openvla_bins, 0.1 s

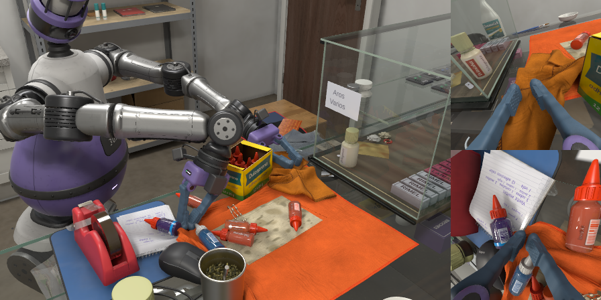R -78 145 869, -38 91 17, 72 18 67, 3. L 166 29 1070, 66 58 -48, -73 34 -59, 16. Camera 564, -1 -88 -48

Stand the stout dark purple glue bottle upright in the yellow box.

128 128 128 128 128 128 18 128 128 128 128 128 128 41
